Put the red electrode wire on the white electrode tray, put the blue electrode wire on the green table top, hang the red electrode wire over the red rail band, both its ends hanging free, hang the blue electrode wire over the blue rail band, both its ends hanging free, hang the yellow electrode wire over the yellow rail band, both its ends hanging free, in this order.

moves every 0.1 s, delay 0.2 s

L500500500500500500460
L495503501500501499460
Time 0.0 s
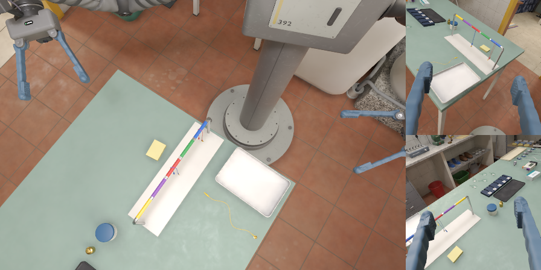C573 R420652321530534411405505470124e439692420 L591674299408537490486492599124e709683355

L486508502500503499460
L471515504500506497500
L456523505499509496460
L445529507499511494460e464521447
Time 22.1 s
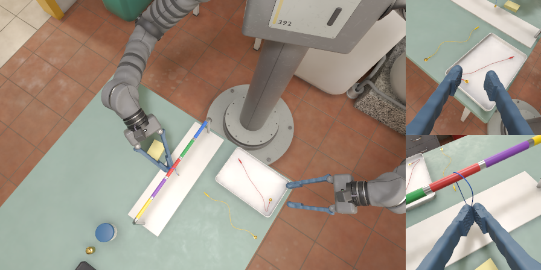C573 R477721290547560435419500441000e457712409 L566718271419559503503500600036e682693322

R497431502e471474478
R499430501e471471475
R501429500e471469472
R502429499e472466470
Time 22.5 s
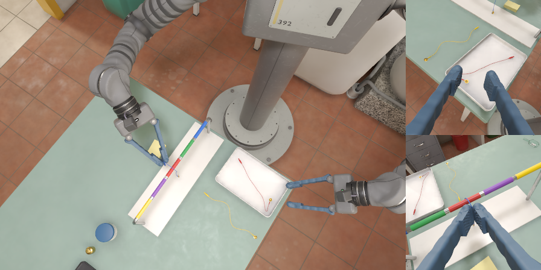C573 R476702291547560435419500441000e449706404 L566718271419559503503500600036e682693322

R502430499e474464469
R501430500e475461469
R495430505500501500500e476460475
R488431512500503500500
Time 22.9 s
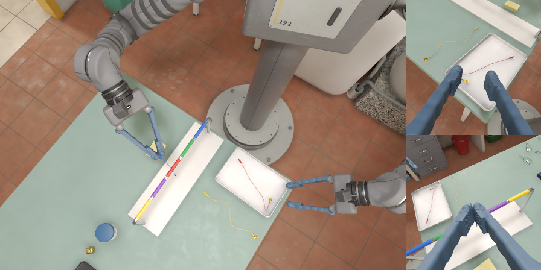C573 R476679291547560435419500441000e440695395 L566718271419559503503500600036e682693322

R481442519500505499500
R476457525499507499500
R473481530500508499500
R470503533500509500500e503512534
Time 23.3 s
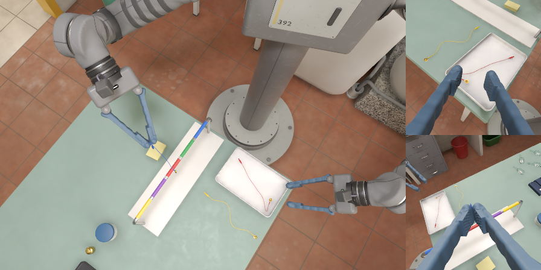C573 R473658293545561434418500443000e432682389 L566718271419559503503500600036e682693322

R468524536501510500500e513528541
R468540537501511501500e523540546
R468550537501511501500
R470556536502510501500
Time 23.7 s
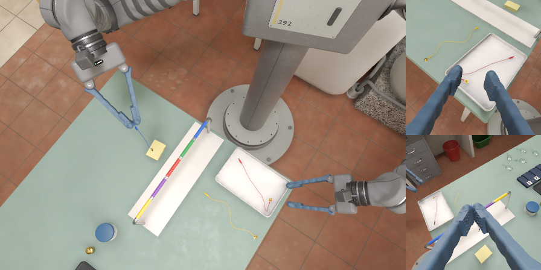C573 R464655303539560430413500451000e432683398 L566718271419559503503500600036e682693322

R472559534502510501500
R474560532502509501500
R478558529502508501500e543534543
R481553525502507501500e540528536
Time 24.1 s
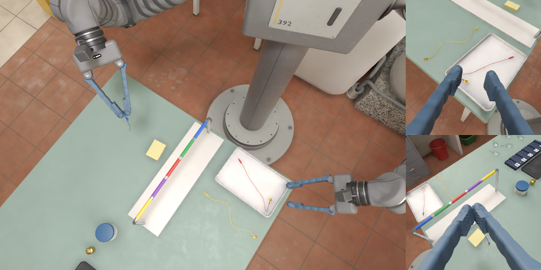C573 R455671314531560427408501461000e442697413 L566718271419559503503500600036e682693322

R485541520502506501500
R489529515502505501500
R492517511
R494508507501502501500
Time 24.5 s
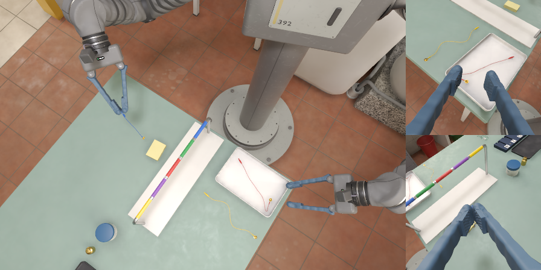C573 R448688322525561425405500469000e455707426 L566718271419559503503500600036e682693322

R496503505
hold
hold
hold
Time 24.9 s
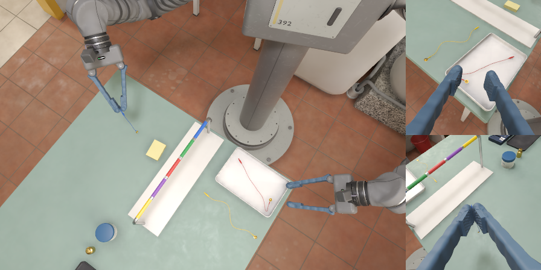C573 R446692325522562425404500472000e458708429 L566718271419559503503500600036e682693322

hold
hold
hold
hold
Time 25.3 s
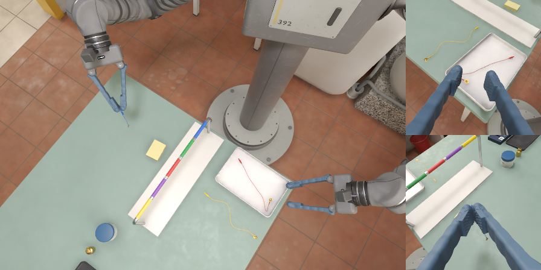C573 R446692326522562425404500472000e458708430 L566718271419559503503500600036e682693322

hold
hold
hold
hold
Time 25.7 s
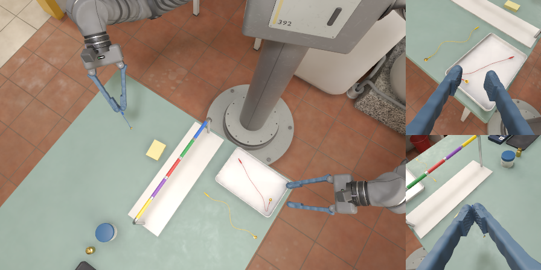C573 R446692326522562425404500472000e458708429 L566718271419559503503500600036e682693322

hold
hold
hold
hold
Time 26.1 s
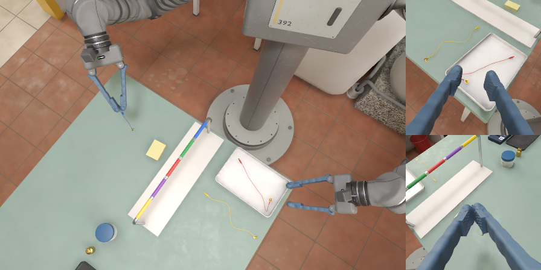C573 R446692325522562425404500472000e458708429 L566718271419559503503500600036e682693322

hold
hold
hold
hold
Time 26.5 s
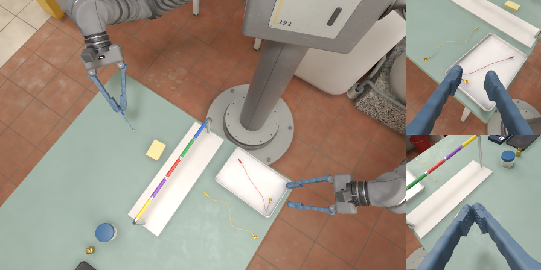C573 R446692325522562425404500472000e458708429 L566718271419559503503500600036e682693322

hold
hold
R500509500
R499517498
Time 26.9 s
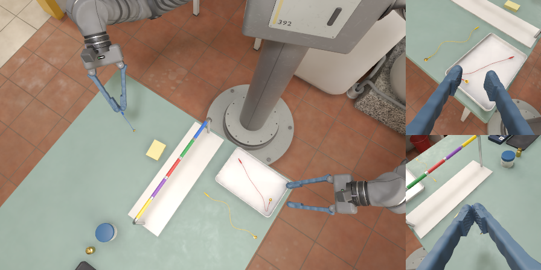C573 R446692325522562425404500472000e458708429 L566718271419559503503500600036e682693322

R490524492
R479525484
R467522475e492501482
R461520470500501500500
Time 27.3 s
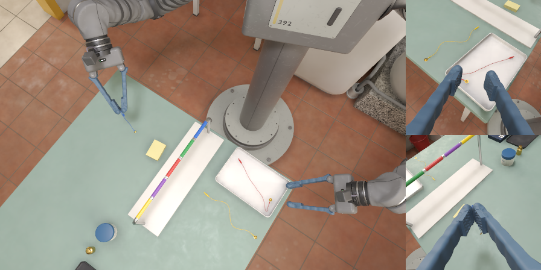C573 R445696325522562425404500472000e460710430 L566718271419559503503500600036e682693322

R458519467
R457522467499501500500
R458526468498501500500
R460530469497501500500
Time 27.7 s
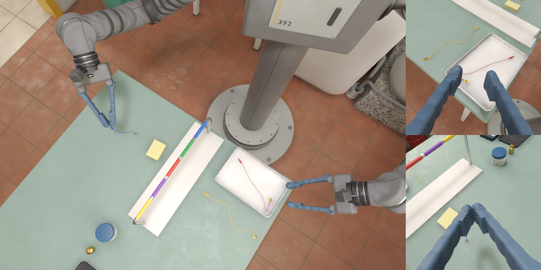C573 R435703316522562425404500472000e456709424 L566718271419559503503500600036e682693322

R462534471496501500500e498504472
R463536472496501500500e500505471
R466538474496501499500
R469539476496501499500
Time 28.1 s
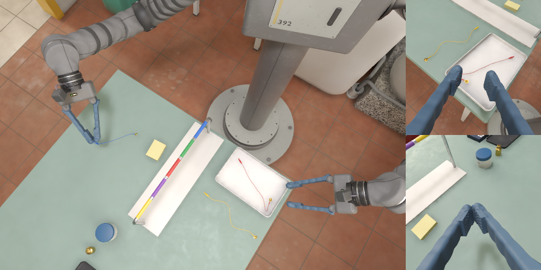C573 R422711306523560424404501472000e453708416 L566718271419559503503500600036e682693322

R474539479
R478539483
R483537486
R486535489499501501500e504504483
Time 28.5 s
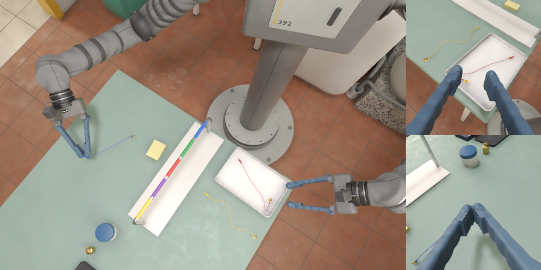C573 R412723299524557421404501472000e453709407 L566718271419559503503500600036e682693322

R490532492e505504485
R492527494
R495519497
R497510498
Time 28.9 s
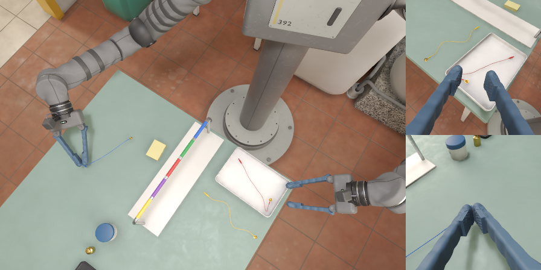C573 R407734294524556420404500472000e453710402 L566718271419559503503500600036e682693322

hold
hold
hold
hold
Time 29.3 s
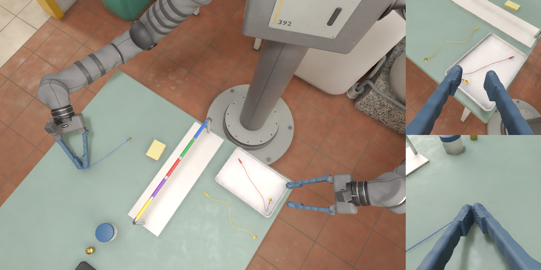C573 R406739294523556420404500472000e454711400 L566718271419559503503500600036e682693322

hold
hold
hold
R500500500500500500515
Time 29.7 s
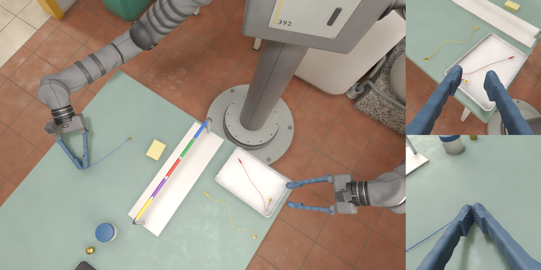C573 R406739294523556420404500472000e454711400 L566718271419559503503500600036e682693322

hold
hold
hold
hold
